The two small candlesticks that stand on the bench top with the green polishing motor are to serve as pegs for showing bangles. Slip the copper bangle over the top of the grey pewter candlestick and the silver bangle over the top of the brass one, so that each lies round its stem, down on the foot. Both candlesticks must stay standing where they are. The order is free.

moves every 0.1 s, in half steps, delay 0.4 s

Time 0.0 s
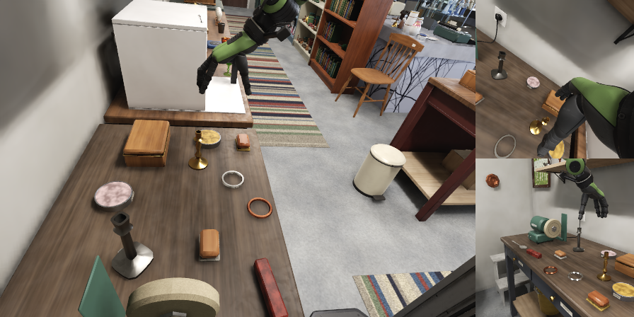C539 R499569406500600500400500491096t515488623i521606624m504606625r487607622e574469405

hold
Rm500498500
Ri498500500m500481499r500489501
Ri496500500m500456485r500458494
Ri495500500m502446462r502437467
Rm502461457r503452448
Ri498500500m502485471r502481459
Rm501496488r501498479
Rm500499494r500500492
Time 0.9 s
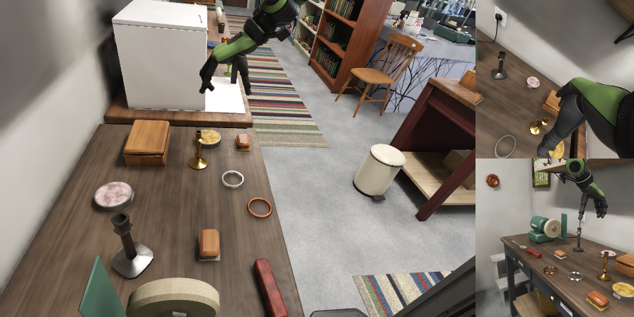C539 R499569406500600500400500491079t515488623i517606624m504559607r488560612e574469405

Rt500501500i500499500m500500496
R504496498500502504500t500509501i500491501
R507492496499504512500t500514501i500488501
R514490492501506518500t500514499i500485495
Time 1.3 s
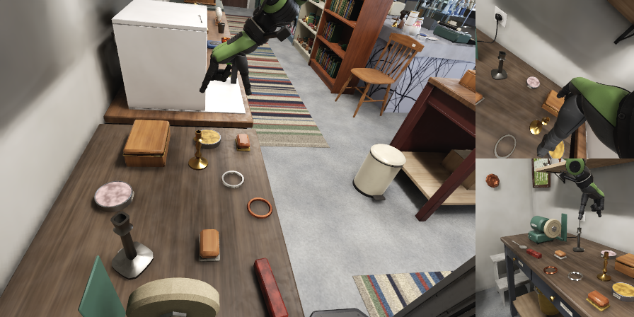C539 R499569406500600500400500491072t515488623i515605624m506543577r490540568e574469405

R523488488502508524500t500512493i500486489
R533488482503512530500t500513485i500487484
R541488476502516533500t501510485i501490488
R546488468504520532500t501511489i501490494
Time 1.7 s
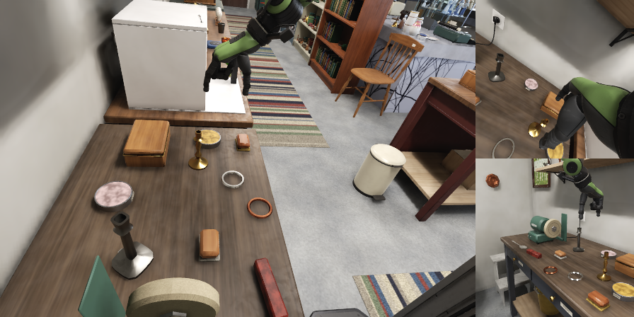C539 R500567405492600500400493494050t515502624i515591624m506544575r490540566e579469408

R546484464505522531500t501511496i501491499
R542478459505522527500t501507499i501495500
R534472457503524523500t501507500i501495500
R527470458504524520500t499498499i500497499m500500499
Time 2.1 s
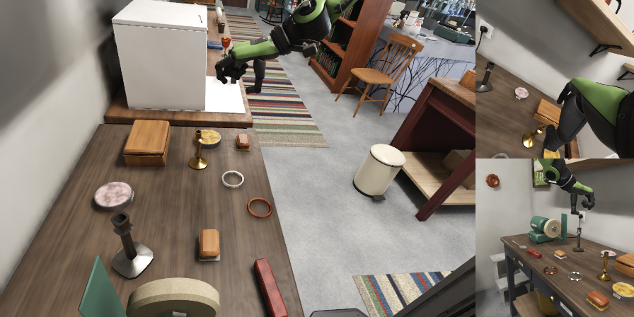C539 R508565400470595504405470505027t516517608i516574608m506544575r490540566e598480420

R520470457503524514500t500504497i501491496m500500497r500500497
R513468457502526508500t500501500i500499500m500499500r500501500
R508464452498526501500t501502501m500500501r500500501
R506460447494524494500t500501500i500499501r500500501
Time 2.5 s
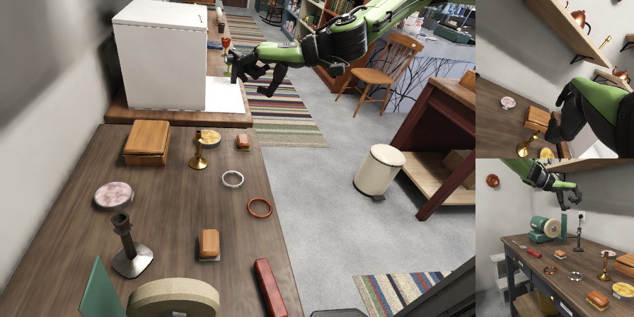C539 R515559392455588514414453519015t517525607i517567608m506544574r490540566e616509423

R510476451491520484500t501508497i502491497m500500498r500500498
R520504457489516476500t500501500i500501500m500500501r500500501
R521548471488510473500m500500501r500500501
R516586483489502474500
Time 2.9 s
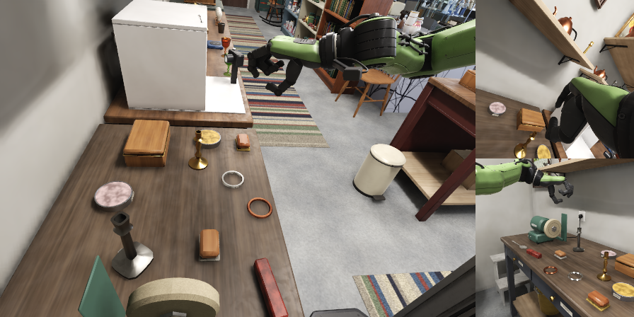C539 R518551382457588522420452536012t517527606i518565607m506543574r490540566e614546406

R512608489489500479500i499502501
R514610488488498482500
R517610486488498482500
R522610486489498483500
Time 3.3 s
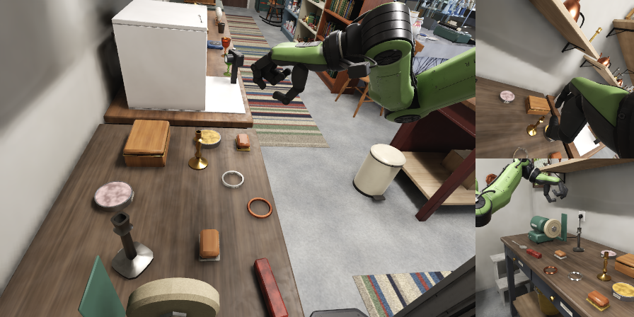C539 R522560375475595517416470545010t517529606i518565607m506543574r490540566e609560390

R529608487490498485500
R535604488490498485500
R535592488491500487500
R531576490493500490500
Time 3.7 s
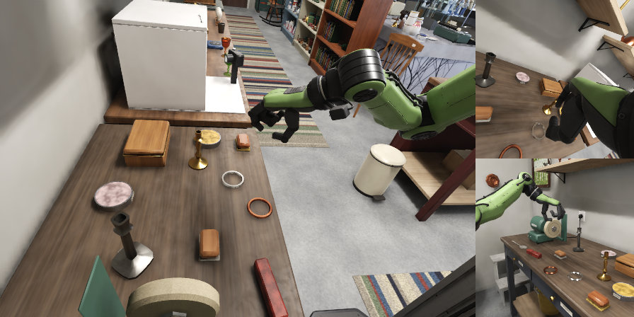C539 R526584372488599508412486546011t517528606i517566608m506543574r490540566e618566383

R523556492494500494500
R517538493497500495500
R512520496498500496500
hold
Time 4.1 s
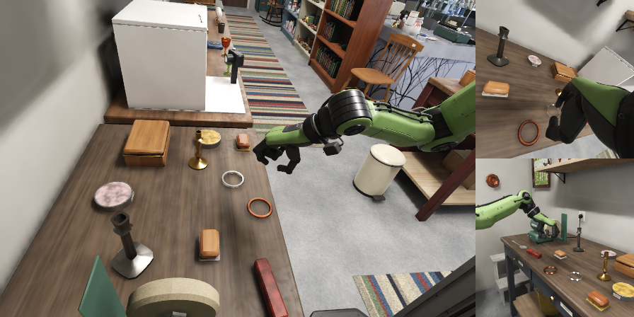C539 R533604370498600502411497546011t517528606i517566608m506543574r490540566e627569378

R500500500
hold
R500500500
R500506500e500506500
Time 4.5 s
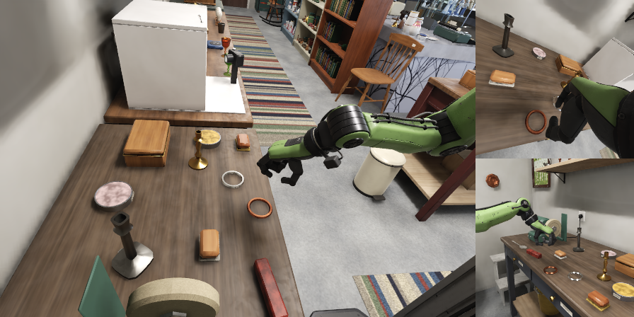C539 R536609369500600500411500546011t517528606i517566608m506543574r490540566e629570377

R500520500e500520500
R500536500e500536500
R500548500e501544497
R499552498e501546497
R501552497e501546497
R501546497e502546499
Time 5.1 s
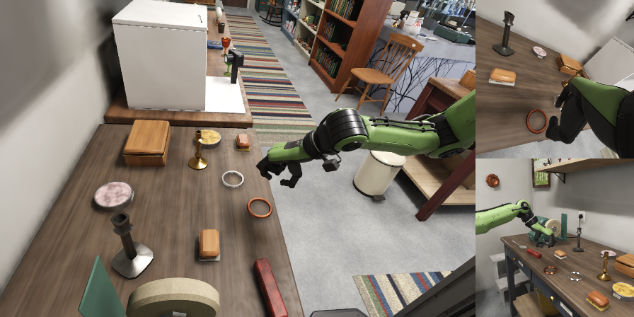C539 R536614369500600500411500546011t517528606i517566608m506543574r490540566e629573377

R500544500e500544500
R500544500e500542500
R500542500e500542500
R499532498e498542501
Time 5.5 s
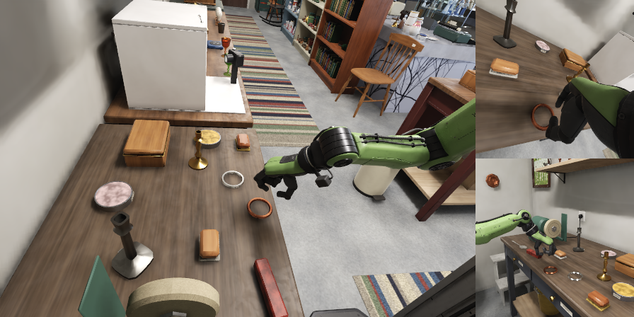C539 R536625369500600500411500546011t517528606i517566608m506543574r490540566e630584377

R499516498e496528502
hold
hold
hold
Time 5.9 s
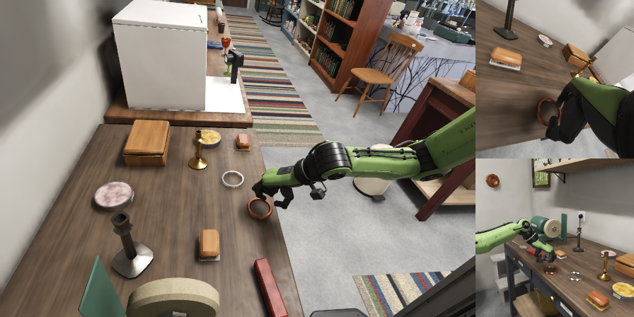C539 R536633369500600500411500546011t517528606i517566608m506543574r490540566e630593377

hold
R503516501500498500500
R507530501500496500500
R510536501500494500500
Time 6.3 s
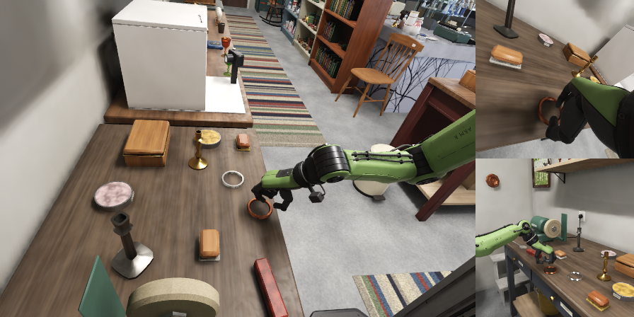C539 R536634369500600500411500546011t517528606i517566608m506543574r490540566e629594377

R508534502500494500500
R504528503500496500500
R501520502500496500500
R500514500
R500510500
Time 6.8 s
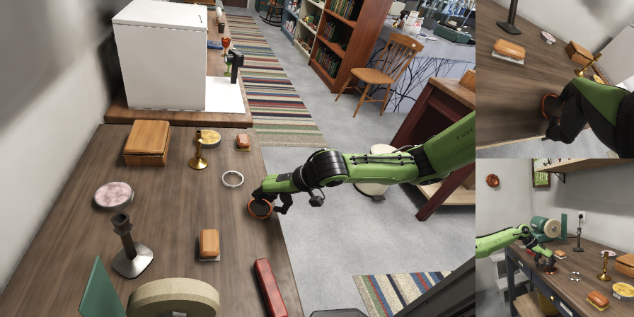C539 R537640369500600500410500543011t517528606i517566608m506543574r490540566e632594376

hold
hold
Rt500504501i500497501
Rt500505500i500496501
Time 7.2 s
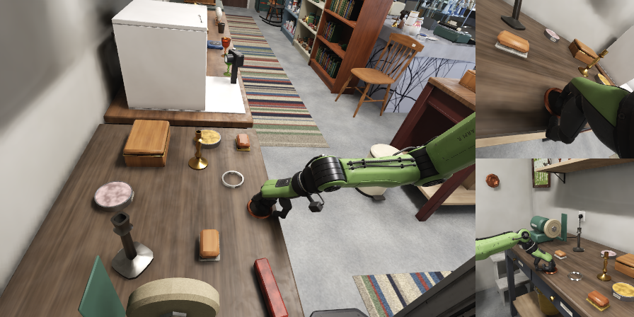C539 R537644369500600500409500541011t517528606i517566607m506543574r490540566e633594376

Ri500496501
R503506501i500495500
hold
Rt500501500i500496500
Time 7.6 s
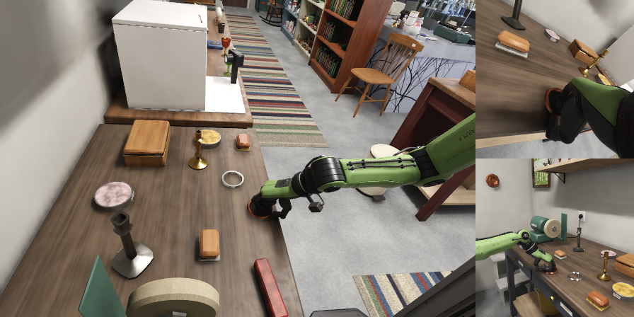C539 R537644369500600500409500541009t517530606i518564607m506543574r490540566e633595376

Rt500502501i500496501
Rt500503500i500496501
Rt500501500i500496501
Rt500500499i500499499m500500499r500500499
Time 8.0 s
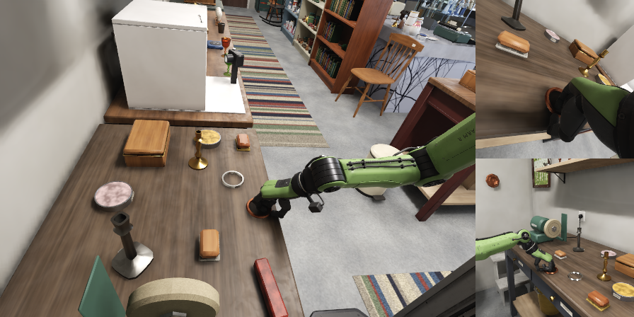C539 R537644369499600500409500541003t517534606i518560607m506543574r490540566e633595376

Rt501502498i501498498m500500497r500500497
Rm500500497
Rt500503499i500497500m500500497r500500497
Rm500500497r500500497
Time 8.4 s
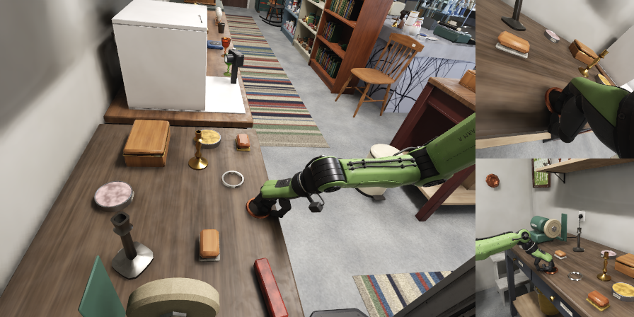C539 R537644369499600500409500541001t517535606i518557608m506543574r490540566e633594376

Rm500500497
Rm500500497r500500497
Rt501503499m500500497
R501502502m500500497r500501498
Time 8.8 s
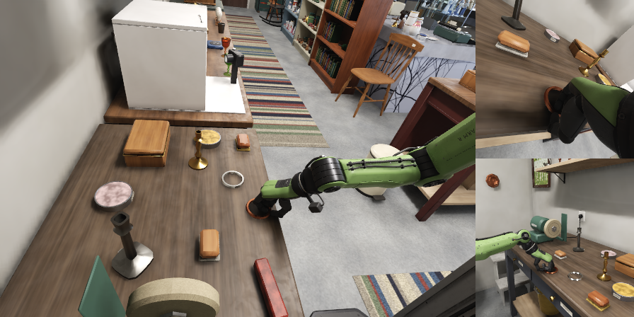C539 R537644369500600500409500541000t517535605i519556607m506543570r490540562e633595376

R499492498500500500500
R495478496501498502500
R492460493503496505500t500503499i501497499m500501499r500501499
R487442489504496507500
